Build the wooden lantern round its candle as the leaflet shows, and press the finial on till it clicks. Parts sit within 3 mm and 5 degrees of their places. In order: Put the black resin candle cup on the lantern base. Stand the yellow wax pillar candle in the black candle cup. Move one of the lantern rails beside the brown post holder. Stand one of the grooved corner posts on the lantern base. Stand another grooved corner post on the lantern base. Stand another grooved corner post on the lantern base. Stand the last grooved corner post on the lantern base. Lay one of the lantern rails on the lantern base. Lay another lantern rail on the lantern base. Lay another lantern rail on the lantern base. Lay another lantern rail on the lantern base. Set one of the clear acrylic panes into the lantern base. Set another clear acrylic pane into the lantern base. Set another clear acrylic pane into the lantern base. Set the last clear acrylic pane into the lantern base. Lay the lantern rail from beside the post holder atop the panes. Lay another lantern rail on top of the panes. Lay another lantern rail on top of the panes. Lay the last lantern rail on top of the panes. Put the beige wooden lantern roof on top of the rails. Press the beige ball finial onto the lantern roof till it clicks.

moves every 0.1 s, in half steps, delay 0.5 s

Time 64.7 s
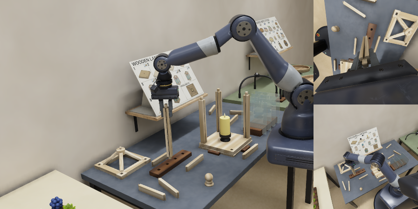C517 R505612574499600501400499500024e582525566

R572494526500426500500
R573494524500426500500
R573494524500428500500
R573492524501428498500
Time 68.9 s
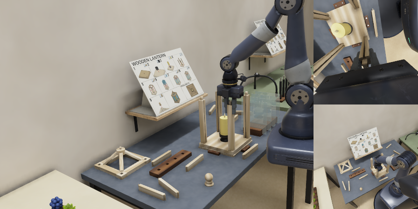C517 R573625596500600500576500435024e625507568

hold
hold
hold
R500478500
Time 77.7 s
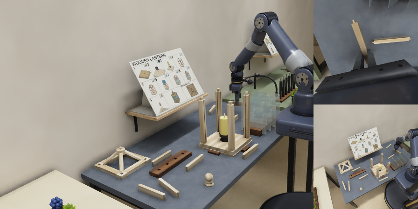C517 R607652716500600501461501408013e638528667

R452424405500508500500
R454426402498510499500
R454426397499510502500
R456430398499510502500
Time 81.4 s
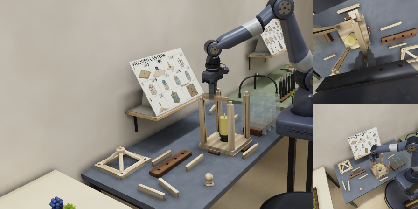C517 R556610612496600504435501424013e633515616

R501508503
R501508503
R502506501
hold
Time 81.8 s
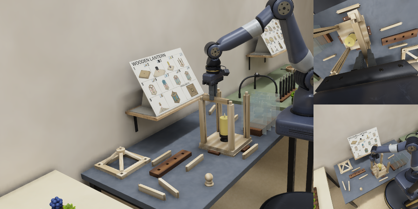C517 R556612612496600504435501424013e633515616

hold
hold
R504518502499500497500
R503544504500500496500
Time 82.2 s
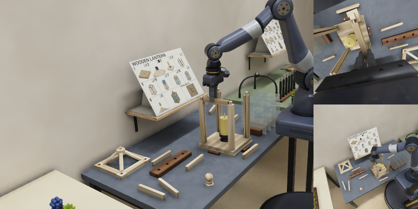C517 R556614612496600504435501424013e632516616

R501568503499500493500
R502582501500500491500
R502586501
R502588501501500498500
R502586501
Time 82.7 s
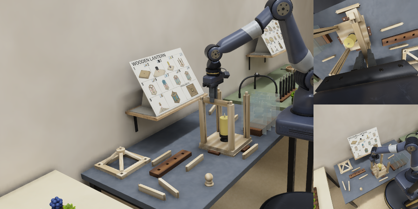C517 R556617612498600504435502424013e629517615

R502588501
R502588501
R502584501
R502576501
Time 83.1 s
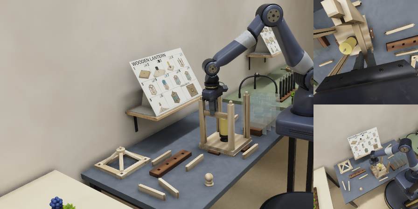C517 R556638612503600504435505424013e618524615

R502566501
R502548501
R502530501
R502514501
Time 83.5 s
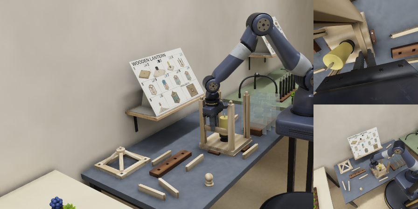C517 R556657612503600504435505424013e607534614

hold
hold
R502506501500500500513
hold
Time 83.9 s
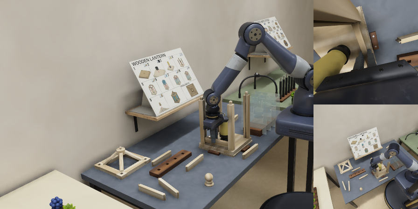C517 R555669612503600504436505424013e601541613

hold
hold
hold
hold
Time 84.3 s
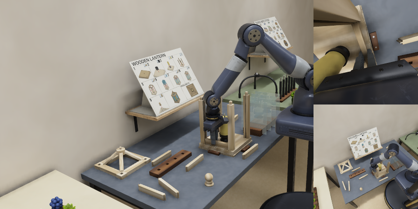C517 R555669612503600504436505424014e601541613

R499474497500500500514
R494448490
R477426470
R458414451500502500500
R442408443500506500500
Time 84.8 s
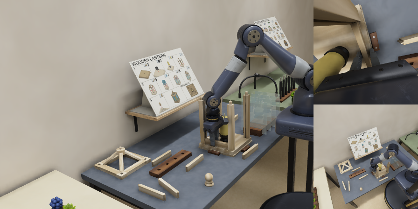C517 R555670612503600504436505424026e600541613

R429408450500510500500
R417414486500516500500
R412420531497522501500
R424426573497526501500
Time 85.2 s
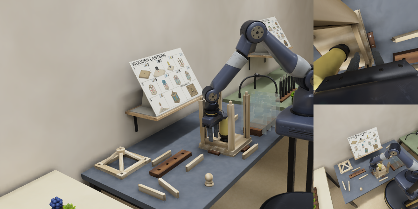C517 R552657608503600504435505424040e606535611

R446438600499528502500
R483458615499530502500
R520478618500532500500
R554488613502532501500
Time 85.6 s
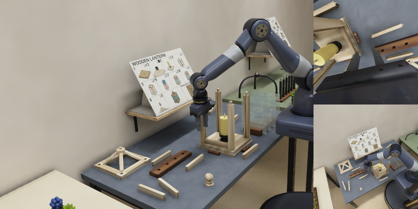C517 R535638601503600504428505431040e604537610

R575494607501532503500
R583498601499532502500
R584500600500534500500
R585502598500534500500
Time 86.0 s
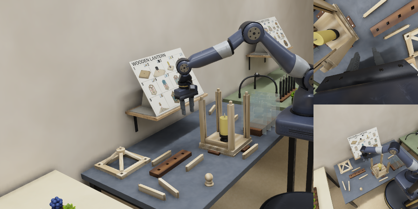C517 R528626626503600502413504451040e604537622

R585508596502536501500
R588522591502536501500
R593538586500538500500
R591546581500538500500
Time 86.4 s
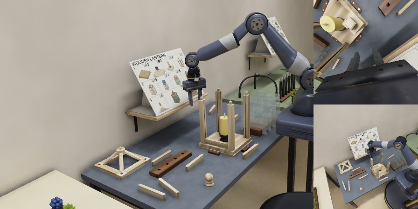C517 R542626647503600501404503471040e615527632

R590550578502540501500
R590552578502540501500
R590554578502540501500
R590554578502538501500
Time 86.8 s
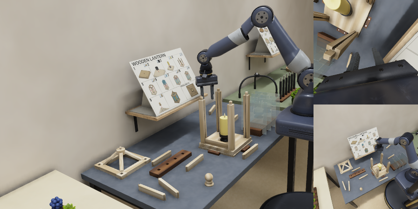C517 R561630667502600501400502498040e624523641

R586556574502536501500
R568566560502530501500
R550576542500524500500
R527570523
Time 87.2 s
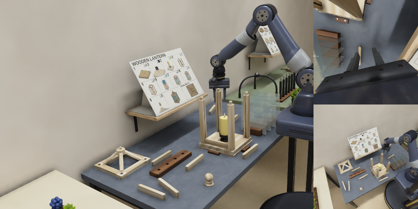C517 R581641685501600500404501529040e629524652

R508550506
R501524498502500501500
hold
hold
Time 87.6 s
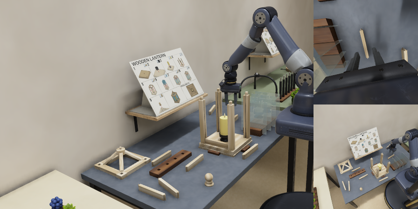C517 R597655699500600500415500552040e631531665

hold
hold
hold
hold
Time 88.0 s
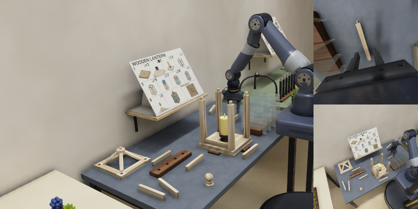C517 R599665701500600500416500555040e628535668

R501500498
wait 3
R501526498
R501550498
R500552500
R500540500
R501522498
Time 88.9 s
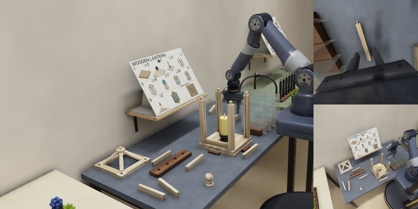C517 R599665701500600500416500555040e628535668

hold
hold
R502498501500502500460
hold
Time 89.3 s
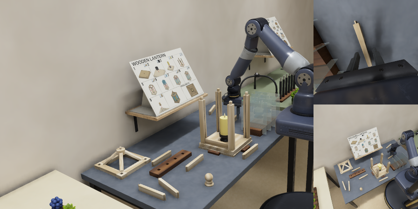C517 R599676701500600500416500555040e624542673

hold
hold
hold
hold
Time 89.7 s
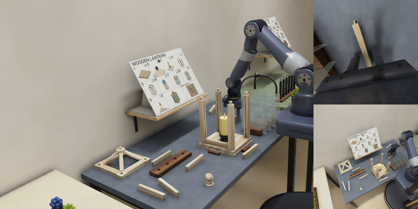C517 R599676701500600500417500555037e624542673

hold
hold
R501476498
R497450496
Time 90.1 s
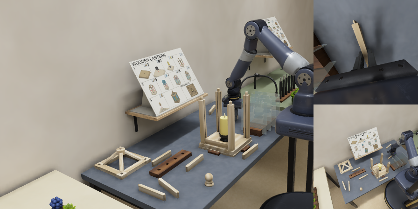C517 R599676701500600500417500555013e624542673

R486424484
R471406469501502498500
R456400455501504498500
R444400446501504498500
R441402445501504498500
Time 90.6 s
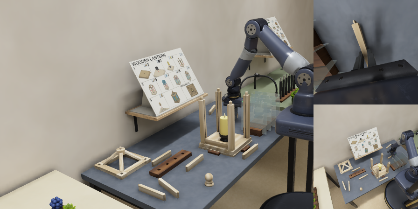C517 R599671701500600500417500555013e626539671

R440404442500506500500
R439406439500506500500
R442406438500504500500
R443404437500504500500
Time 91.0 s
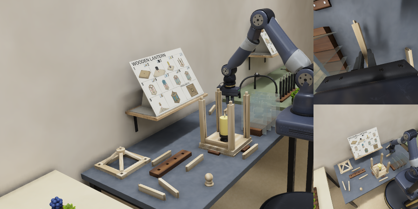C517 R589650692501600502418500557013e629526656

R446406434500504500500
R447410428500504500500
R450414422501504498500
R461424410
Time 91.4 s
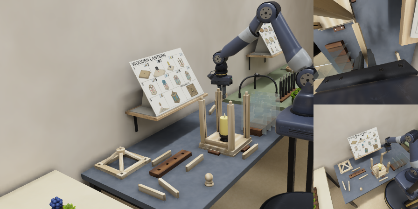C517 R576629678502600503420500560013e632519643

R474438399500504500500
R482464405
R487492421500502500500
R494518454
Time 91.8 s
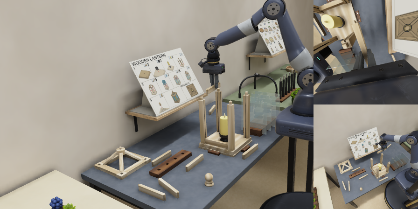C517 R564608662502600504422500563013e634516633

R499532484
R501522498
R502506501
hold
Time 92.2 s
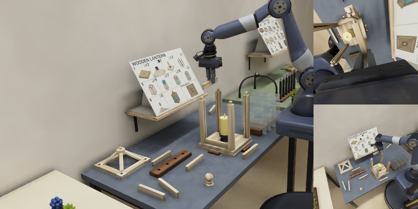C517 R559600642503600505424499565013e636514625

hold
hold
hold
hold
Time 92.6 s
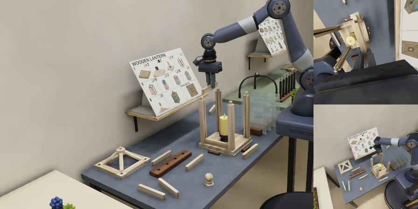C517 R559605640503600504424499565013e634515625

R503500504
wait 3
R504510500
R504520500
R503522499
R502520501
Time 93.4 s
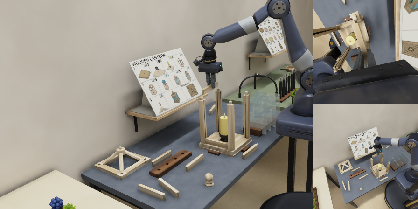C517 R559605640503600504424499565013e634515625

R501516503
R501510503
R501504498
R500502496
R499504497
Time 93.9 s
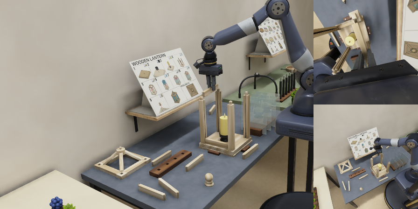C517 R559610640503600504424499565013e632516625

R500506500
R504508502
R504508502
hold
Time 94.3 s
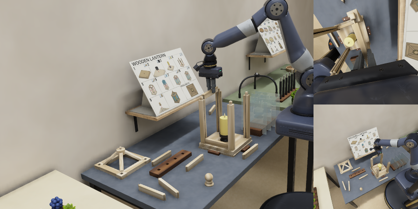C517 R559611640503600504424499565013e631516625

R502500501
hold
hold
R502520501497500501500
